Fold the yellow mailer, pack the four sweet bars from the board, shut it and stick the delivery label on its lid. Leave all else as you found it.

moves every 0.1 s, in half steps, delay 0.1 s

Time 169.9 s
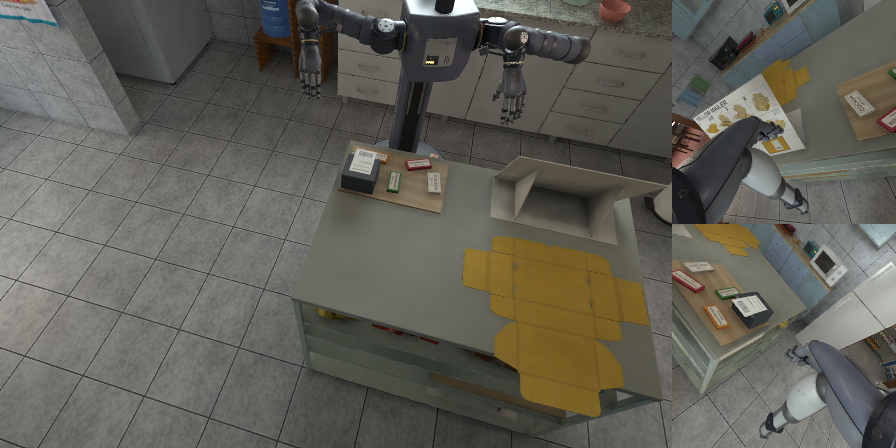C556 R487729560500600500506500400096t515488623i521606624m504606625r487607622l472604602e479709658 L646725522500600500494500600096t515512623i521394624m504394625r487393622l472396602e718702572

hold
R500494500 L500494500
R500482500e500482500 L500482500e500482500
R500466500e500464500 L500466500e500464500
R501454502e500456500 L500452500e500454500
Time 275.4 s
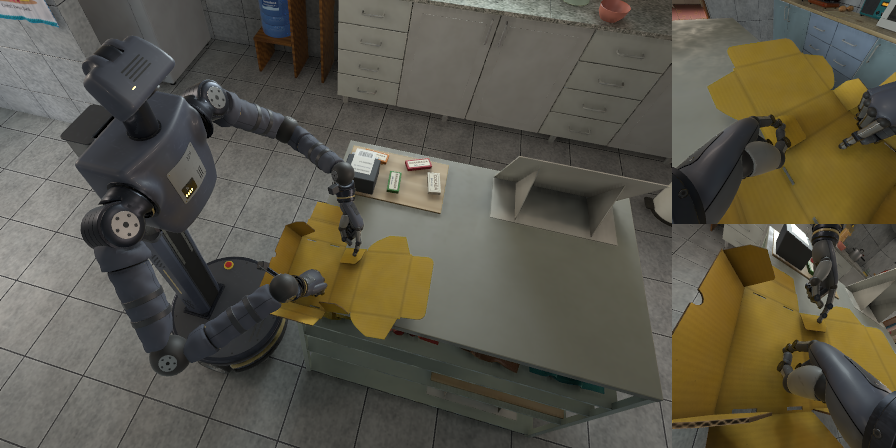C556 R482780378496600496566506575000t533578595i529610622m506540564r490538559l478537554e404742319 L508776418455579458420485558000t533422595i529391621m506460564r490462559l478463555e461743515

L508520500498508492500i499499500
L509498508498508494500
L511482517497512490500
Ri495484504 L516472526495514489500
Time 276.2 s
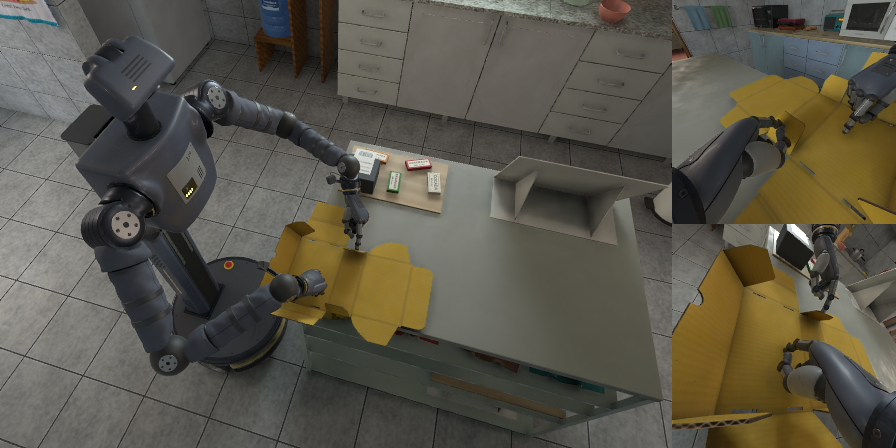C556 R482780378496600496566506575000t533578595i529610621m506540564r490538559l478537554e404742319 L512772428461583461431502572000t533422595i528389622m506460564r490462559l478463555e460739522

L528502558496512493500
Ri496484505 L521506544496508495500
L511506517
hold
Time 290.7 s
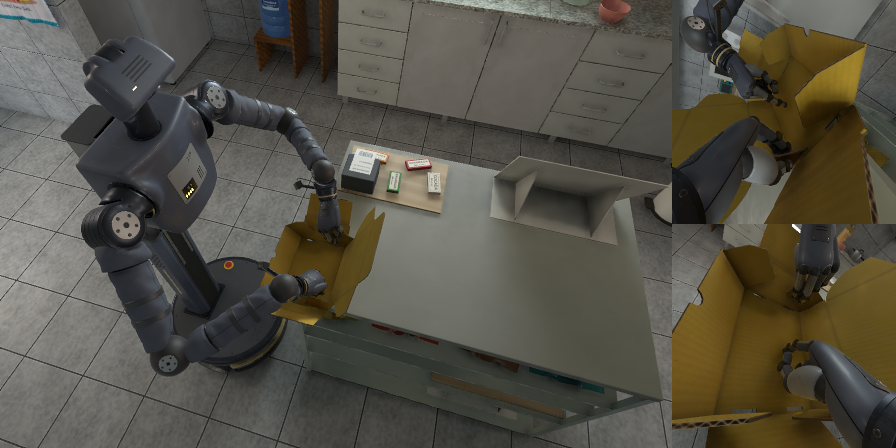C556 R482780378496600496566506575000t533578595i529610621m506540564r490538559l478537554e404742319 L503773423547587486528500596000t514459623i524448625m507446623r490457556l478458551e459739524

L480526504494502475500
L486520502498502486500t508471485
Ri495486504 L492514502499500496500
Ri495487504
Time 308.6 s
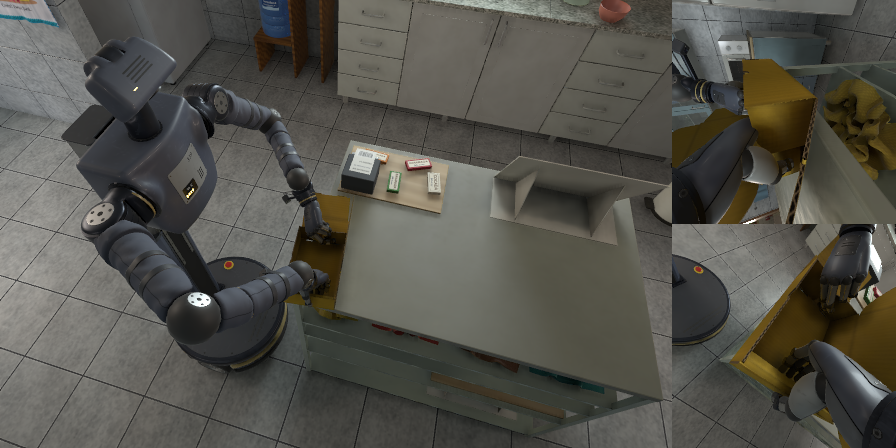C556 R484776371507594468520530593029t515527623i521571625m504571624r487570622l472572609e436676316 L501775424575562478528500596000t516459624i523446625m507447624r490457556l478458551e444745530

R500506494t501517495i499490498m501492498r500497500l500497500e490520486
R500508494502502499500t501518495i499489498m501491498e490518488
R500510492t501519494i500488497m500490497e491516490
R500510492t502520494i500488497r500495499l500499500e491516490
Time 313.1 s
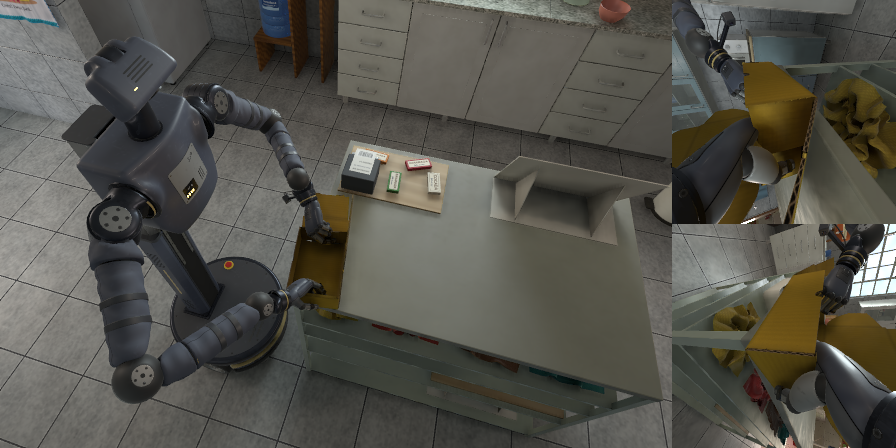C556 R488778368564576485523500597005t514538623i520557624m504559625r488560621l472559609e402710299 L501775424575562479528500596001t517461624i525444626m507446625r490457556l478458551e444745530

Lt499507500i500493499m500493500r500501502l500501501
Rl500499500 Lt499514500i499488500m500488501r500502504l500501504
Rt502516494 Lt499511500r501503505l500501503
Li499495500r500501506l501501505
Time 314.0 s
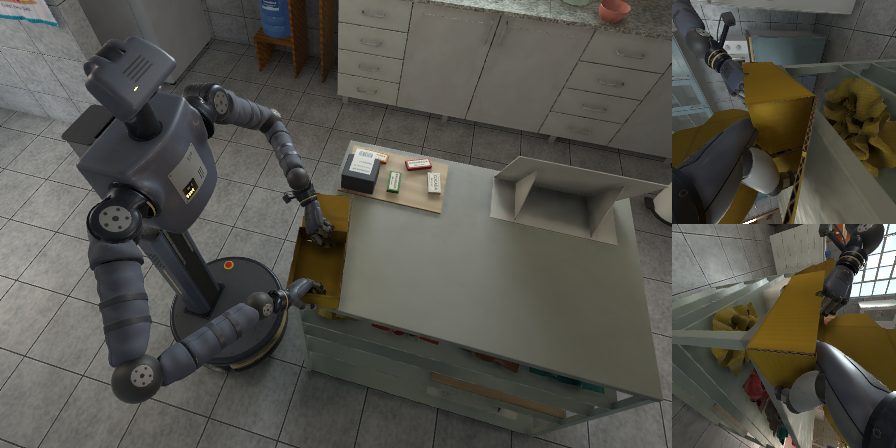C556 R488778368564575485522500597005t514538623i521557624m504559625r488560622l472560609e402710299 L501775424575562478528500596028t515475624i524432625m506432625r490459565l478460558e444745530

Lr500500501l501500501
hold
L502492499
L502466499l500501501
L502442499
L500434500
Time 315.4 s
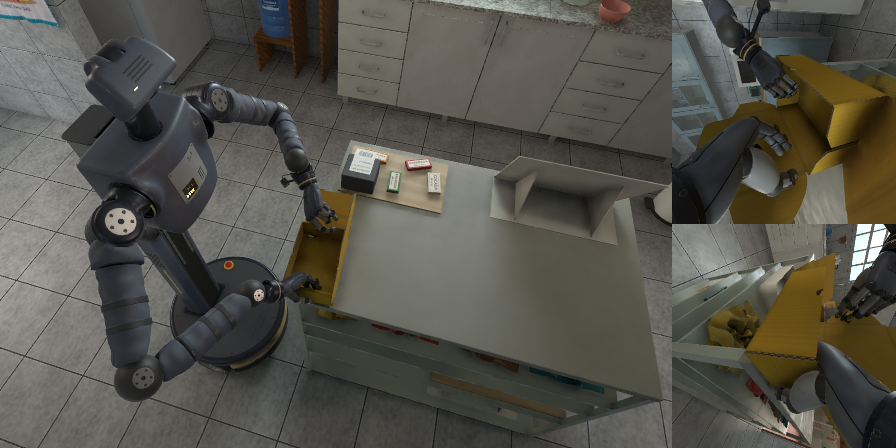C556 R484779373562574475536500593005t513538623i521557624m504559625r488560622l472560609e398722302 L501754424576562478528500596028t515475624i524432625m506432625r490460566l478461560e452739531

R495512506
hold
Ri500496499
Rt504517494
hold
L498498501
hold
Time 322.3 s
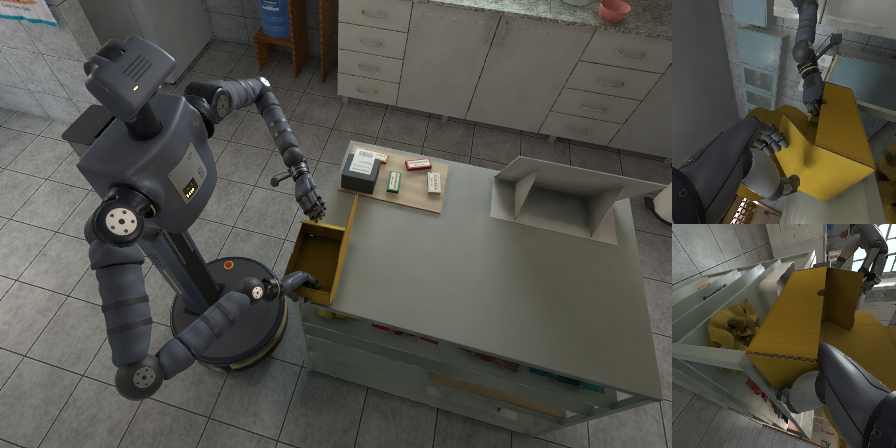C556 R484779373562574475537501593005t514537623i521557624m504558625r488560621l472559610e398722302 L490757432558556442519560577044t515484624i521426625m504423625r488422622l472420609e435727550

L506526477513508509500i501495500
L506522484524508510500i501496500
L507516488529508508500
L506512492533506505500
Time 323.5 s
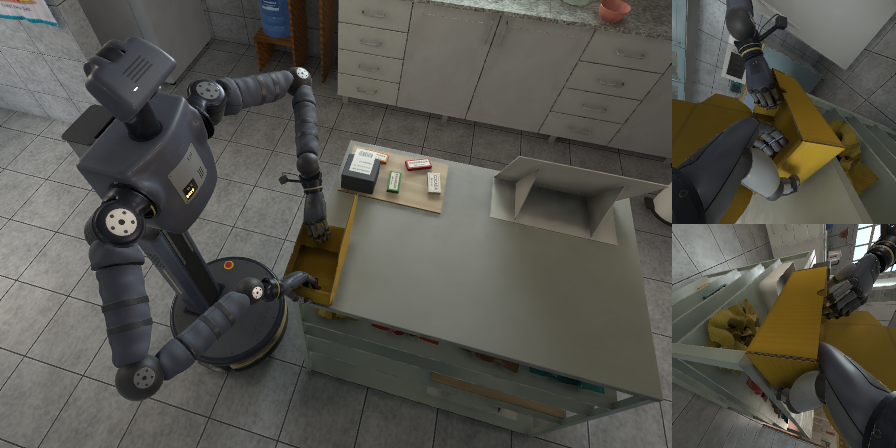C556 R484779373562574475537501593005t514537623i521557624m504558625r488560621l472559610e398722303 L493770426537592489524502597046t515484624i521422625m504423625r488422622l472420609e476705530

L517520493534498515500
Rr500498499 L517520493534498517500
L517518493534498515500
L517516493535496513500
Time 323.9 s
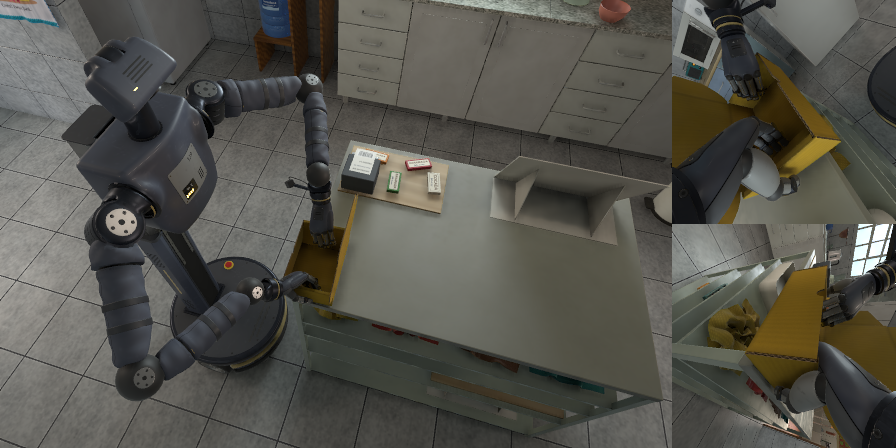C556 R484779373562574475537501593005t514537623i521557624m504558625r488560621l472559610e398722303 L496774425526595514524480595045t515484624i521423625m504423625r488422622l472420609e484702517

L515512494530494510500
L510506497516496506500
hold
Rl501497499
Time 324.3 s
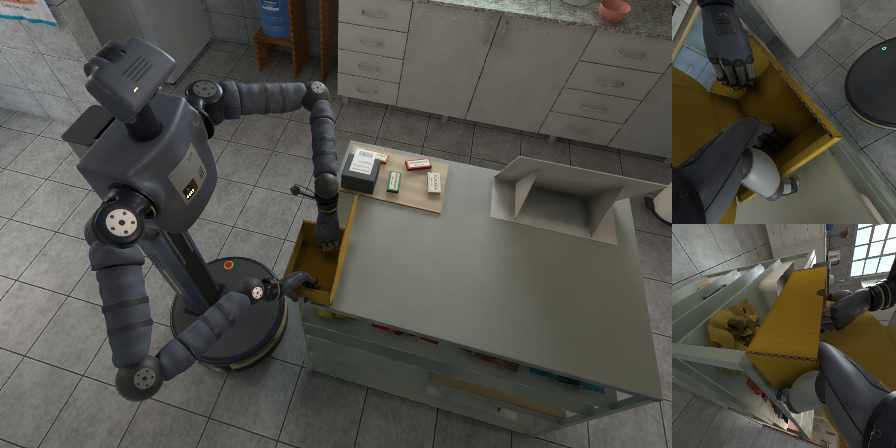C556 R484779373562574475537501593005t514537623i521557624m504558625r488560621l472559610e398722303 L498775425521594528522468592046t515484624i521423625m504423625r488422622l472420609e488701509

Li500501500
Lt500495500m500504500r500505500l500507500
Rl501498499 L503504503i499500500
L502504506t500500501m500504500r500505500l500506500
L502504506t500495500i500505500m500501500r500503500l500501500
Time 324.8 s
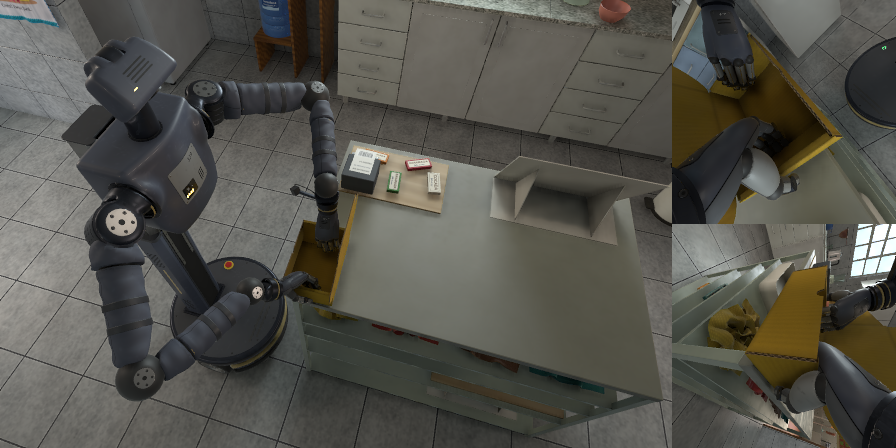C556 R484779373562574475537501593005t514537623i521557624m504558625r488560621l472559609e398722303 L498776425521594528522468592041t515480624i521423625m504425625r488426622l472426609e488702509

Rl500499500 L504504505498500501500t500495499i500504500
L504504507t501493499i500505500m500502500r500503500l500501500
L502504508t500495499i500505499m500503500r500503500l500503500
Rl501498499 L502504506498500501500t500496499i500505499r500503500
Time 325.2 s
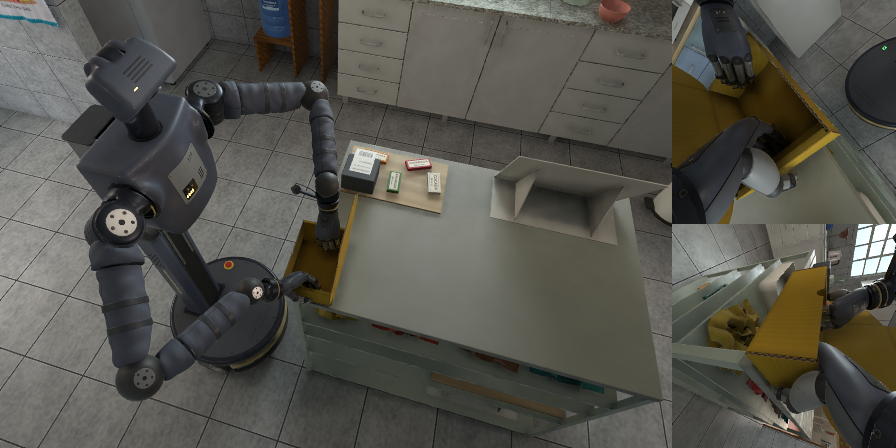C556 R484779373562574475537501593005t514537623i521557624m504558625r488560621l472560610e398722303 L498776426521594527522469592035t515475624i521425626m504426625r488429622l472427609e487702511

L504506507
Lt500499500
L504504507
hold
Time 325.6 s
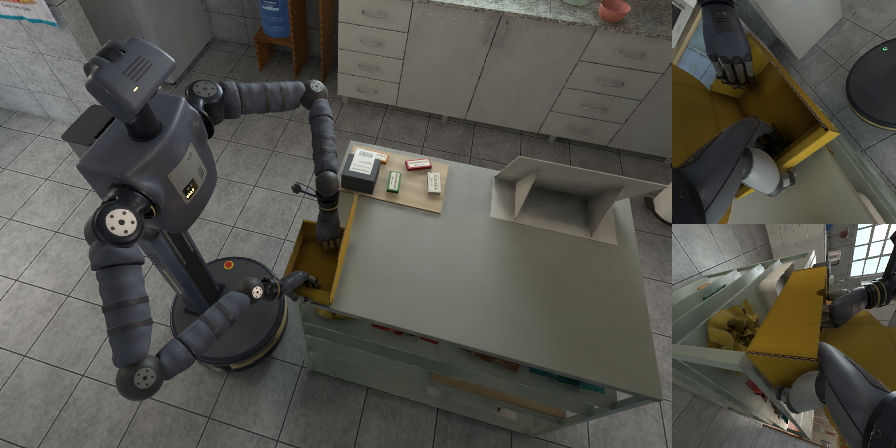C556 R484779373562574475537501593005t514538623i521557624m504559625r488560621l472560609e398722303 L498777427521594525523470593031t515473623i521426625m504426625r488431622l472430609e487702511

hold
R502500499500500500500 L502500499500500500500
Li500504500
Lt500498500i500505500m500503500l500502500
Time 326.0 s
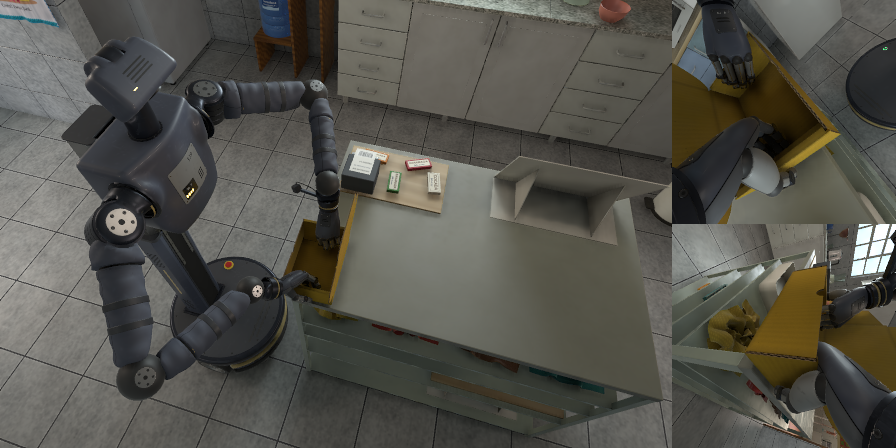C556 R484778373561575474538501593005t515538623i521557624m504559625r488560621l473560609e398722303 L498777427521595525523470593031t515473623i521427625m504427625r488431622l472430609e487702512

Ri499495498m500495498l500499500 Lt500496500r500501500
Lt500495499i500506499m500503499
Lt501493499i500507499m500504499r500501500l501502500
L501504504t501492498i500508499m500505499r500502500
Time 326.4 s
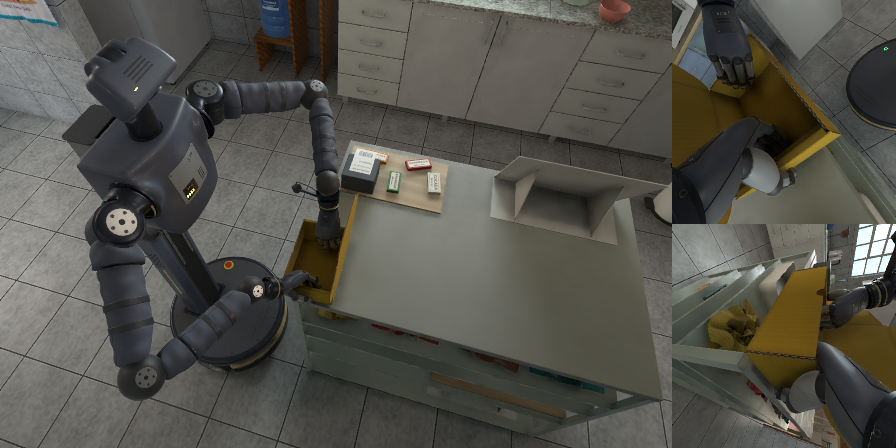C556 R484779373561575474537501593005t515538623i521557624m503559625r488560621l473560609e398722303 L498776427521595525523471593030t515473624i521428625m504428625r488432622l472432609e487702512

L502506508t501491498
L503506510t501490498i500509499m500506499
L503508510500500500500t501489497i499509498r500503499
L503508511492500502500t501489497i499510497
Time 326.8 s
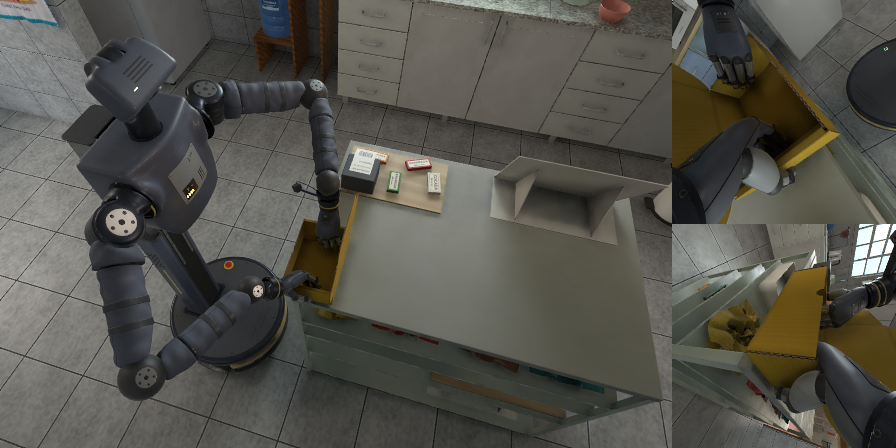C556 R484779373561575474537501593005t514538623i521557624m503559625r488560621l473560609e398722303 L498777427521595524523471593028t516471623i521428626m504428626r488432622l473433609e486702513

L503508511485498505500
L503508511479498506500t501488497i500511498m501507498
L503506511477500507500t501488496i500512498
L501506510477500507500t501486496i500513498m500508498l500501500
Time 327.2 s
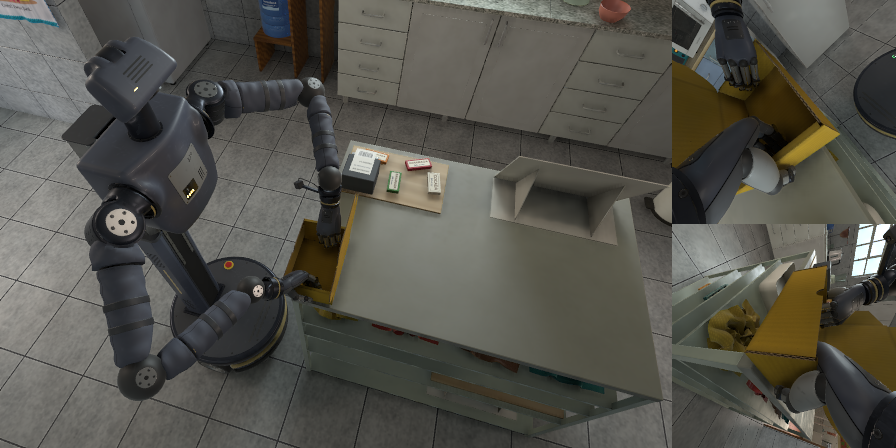C556 R484779374561575474537501593005t514538623i521557624m503559625r488560621l473560609e399722303 L499777428517598511524485596025t515469623i521429625m504429625r487432622l473433609e482705520

R499502498t504517493r500498499l499498500 L501504510477498507500t501486496i500514497r500504499
L502504508477498507500t502485496m500508498
L502504508476500505500t502484495i499515496m501509497r501505499l500501500
L502504506476500505500t502484495i499515496r501505499l500502500
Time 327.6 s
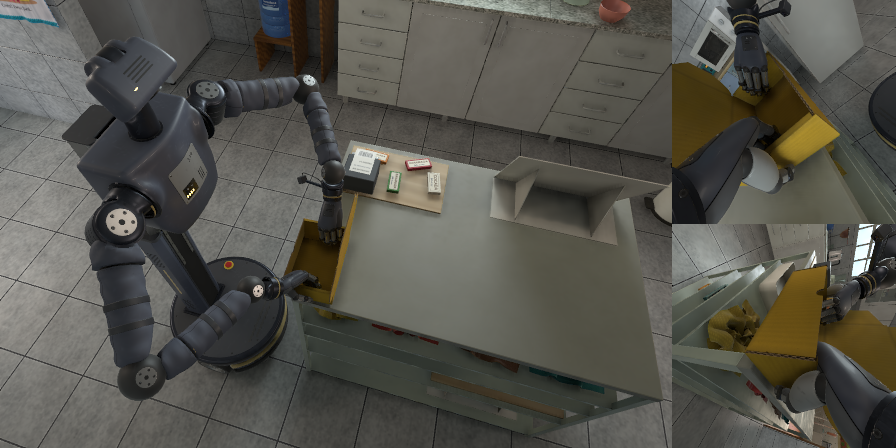C556 R484779374561575474537501593005t514538623i521557624m503559625r488561621l472560610e398722303 L499778428512599494524503597019t515466622i521432625m504431625r487433622l473434609e477708527

Rm501494497l500497499 L501504504477498507500t502483494m500509497r501506498
L501504502485498505500t503483494i500514496
Lt503482493i500514496
L499502498498500501500t503481493m500507498
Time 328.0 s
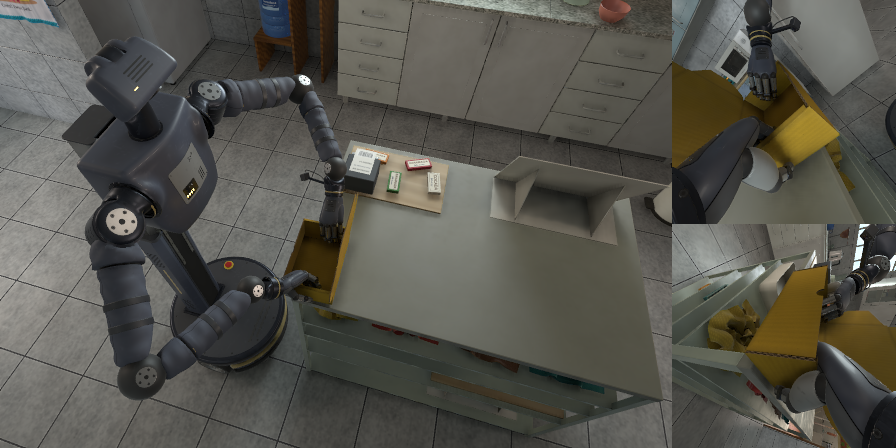C556 R484779374561575474537501593005t514538623i521557624m504559625r488560621l472560609e398722303 L499778429509598481523516596013t515463622i521436625m504435624r488435621l473435609e474711530

Lt504481492i499513495m500507498r500504499l500502500
L499502498498500501500t504480492i499514495m500507498r500504499
Lt504479492i499514495m501507498r500504499l500502500
Lr500504499l500503500
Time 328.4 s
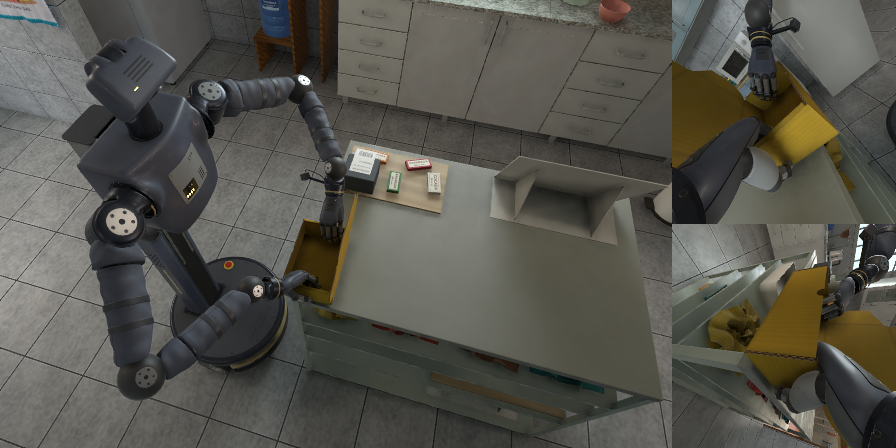C556 R484779373561575474537502593005t514538623i521557624m504559625r488560621l472559609e398722303 L499778430509598481524517596006t515460621i521440624m504439624r488437620l473436609e474711530

Li499512496m500506498r500501500l500501500
L500500494501498489500t503487495i499509497m500504499r500500501l500501500
L502498493503498474500t502491497i500507498m500503499
L504498493502498464500t502494499i500505499m500502500
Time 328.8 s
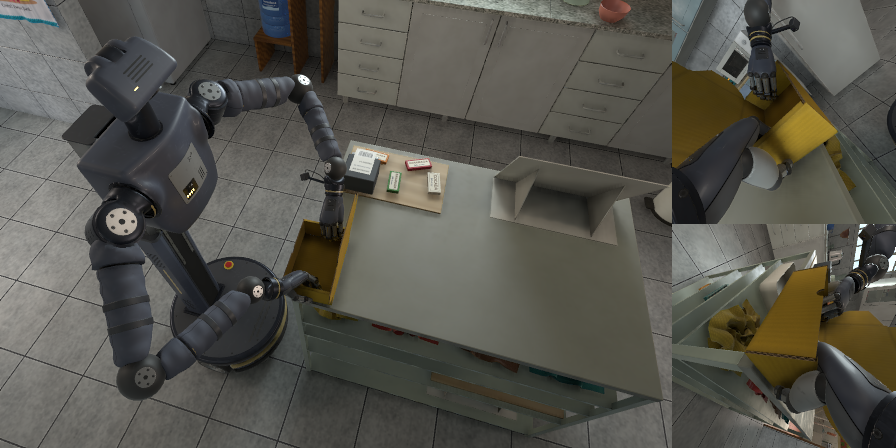C556 R484779373561575474537501593005t514538623i521557624m504559625r488560621l472559609e398722303 L499778430512597481524515596004t515459621i520441624m504440624r488438621l472436609e474710531

Rm500495498r500499500 L505498494501496462500t502496499i500504499m500502499r500502500
L505496496501496462500t501497499i500503499r500501500
L508496498501498462500t501495499i500504499m500503499
Rl500499500 L508500498501498462500t500496499i500503499
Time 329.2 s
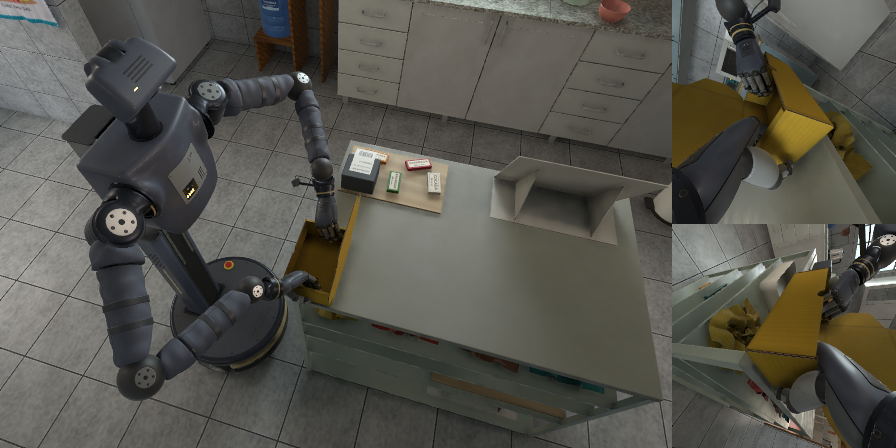C556 R484779373561575474538502592005t514538623i521557624m504558625r488560621l472559609e398722303 L501777428539591484525507597006t516461622i521441624m504439624r488438622l472437609e473710532

Rt503518493r500499500 L508502498502498464500
L506506500499498469500t500497499
Rr500499500l500499500 L506512500498498478500i500503500
Rr500498500 L504514501498500488500
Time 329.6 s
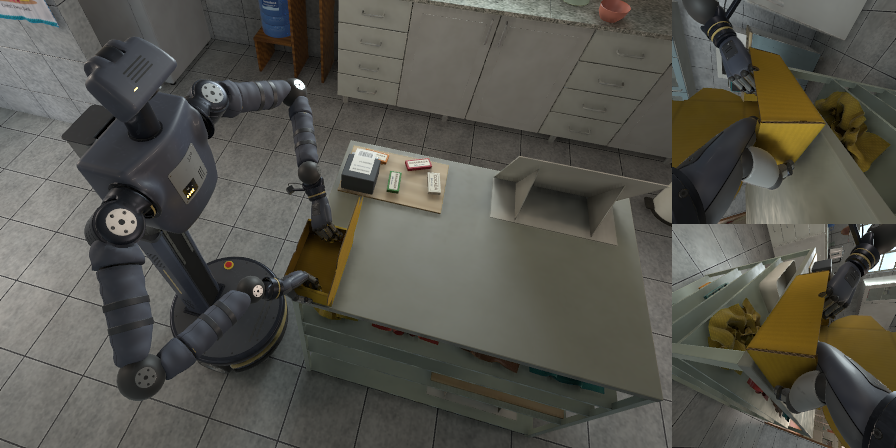C556 R484778373561575473538502592005t514538623i521557624m504558625r488559621l472558609e398722303 L502777428562577485524500597006t516461623i521440624m504439625r488438622l473437609e467719534

L504514501
Rr500498499 L505520503
Rr500498499 L503526503t499496499r500501500
L504526505t500495499m500502500
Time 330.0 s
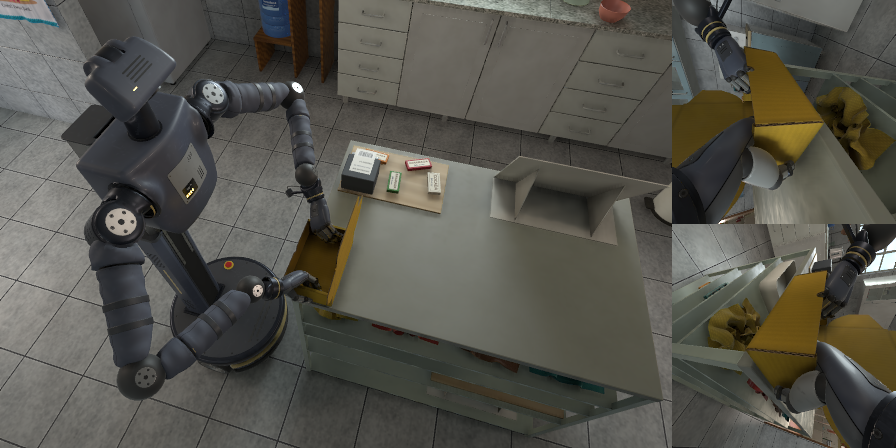C556 R484778373561575473538502592005t514538623i521557624m504558625r488559621l472558610e399722303 L503778428564576484524500597006t516462623i521442625m504440624r488438621l473437609e466720534

L504524505501500496500
Lt501494498i500503499
Lt501493498r500501500
Lm500502499
R501502502 L503514503
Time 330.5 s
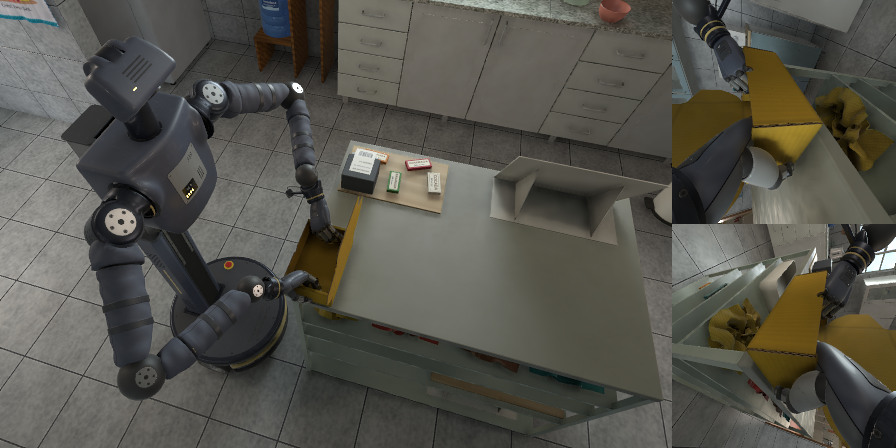C556 R484779373560575473538502592005t514537623i521557624m504558625r488559621l472558610e399722303 L502778427563576484524500597006t515463623i521442625m504441625r488440621l473437609e467720533

R502500499 L501504502
R512500497 L510500499
R527500494501496498500t503518493l501499500 L525502494498498494500
R537500491 L535502492
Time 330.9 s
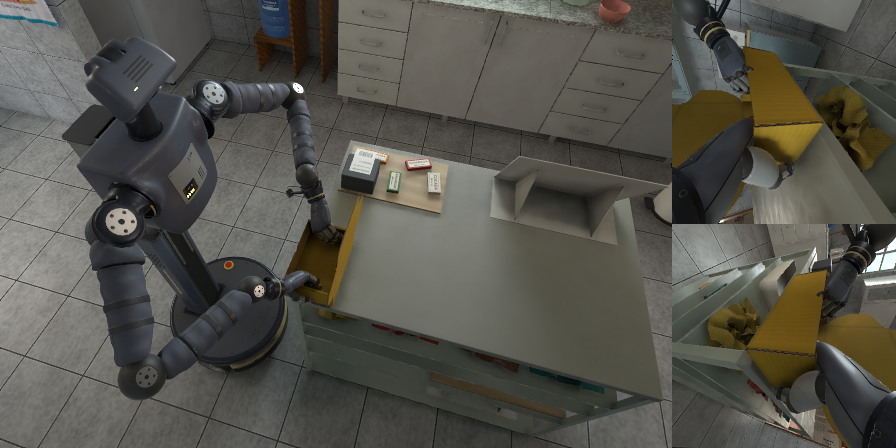C556 R485778373561575474538502592005t514538623i521557624m504558625r488559621l472558610e399722303 L504778427564576485524500597006t516462623i521442625m504441625r488440622l473437609e467720533

R539502490501496498500 L538502493
R538502493 L536504494499500498500
R537502491501496498500l500499499 L534504494499498498500
R525500494t502518493 L524502495t499494498
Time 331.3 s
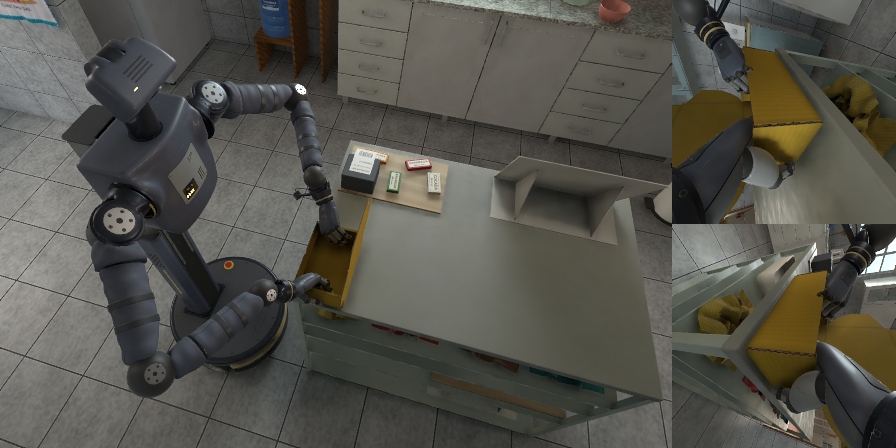C556 R494778371561575475536502593005t514538623i521557624m504558625r488559621l473558610e405719304 L512778426564575486522500598006t516463623i521442625m504441625r488440622l473437609e470719530

R512500497 L514502498
hold
Rl499500500
Rm500496498 L502504501
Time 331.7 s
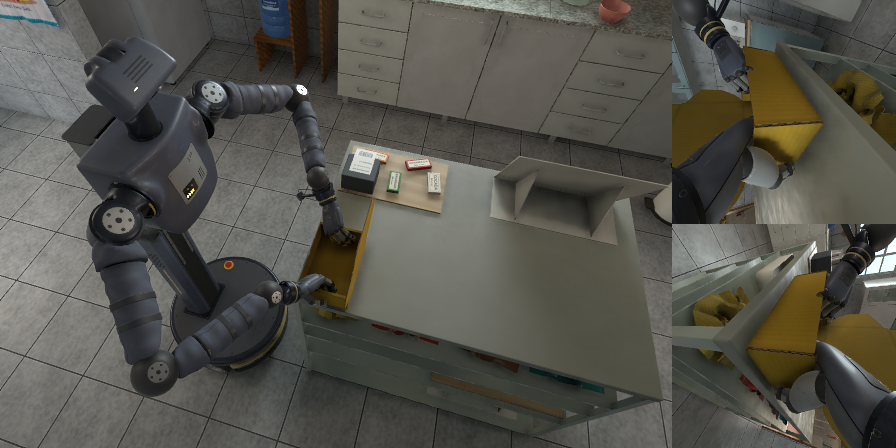C556 R495778370561575475536502593005t514538623i521557624m504558625r488559621l472559609e406719304 L513778425565575486521500598006t516462623i521442625m504441625r488440622l473437609e471719529

B506500500
Rl500499500 B520500500
Rt502516494i500497499m501497499 B535500500
Rt502517493i500495498m501496498 B544500499
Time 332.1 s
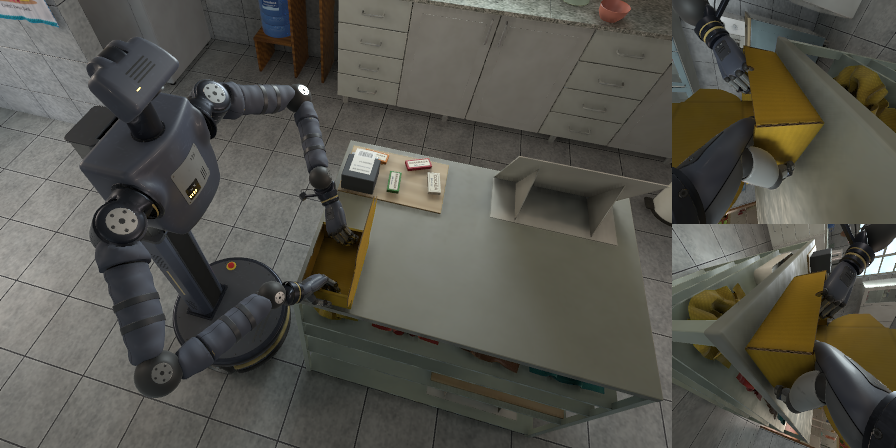C556 R502778369562574475535502594005t514538623i521558624m504559625r488559621l472559609e414719302 L520777424565574486521500598006t515462623i521442625m504441625r488440622l473437609e478719528

R510506497 B544500498
Rm500495498 B536500498
Li499503499 B521500498
Lt499493498
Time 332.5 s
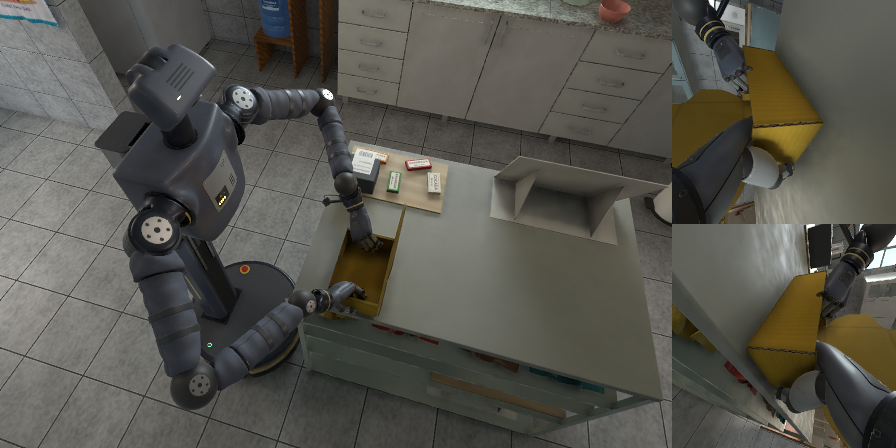C556 R519778364561576476536502593005t515538623i521558624m504558625r488559621l472559609e429719297 L536778418564576486521500598006t516463623i521442625m504441625r488440622l473437609e493719523

hold
Rt501517493
hold
Rl501498500
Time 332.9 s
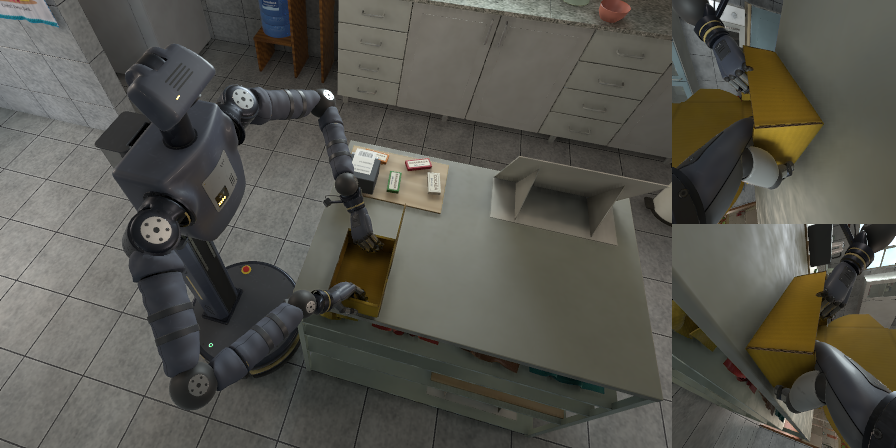C556 R518778363561575475536502593005t514538623i521558624m504559625r488559621l472559609e428719297 L536778418565575486522500598006t515463623i521442625m504441625r488440622l473437609e493719523

hold
hold
R500500500500500500500 L500500500500500500500 B500500500
Rl500499499
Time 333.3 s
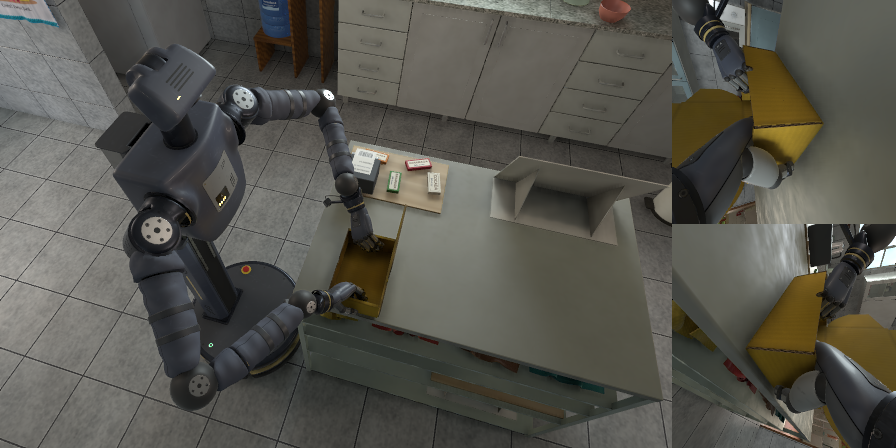C556 R518778363561575475536502593005t514538623i521558624m504558625r488559621l473558610e428719297 L535778418565575486521500598006t515462623i521442625m504441625r488440622l473437609e493719523

Rr500497499
hold
hold
hold
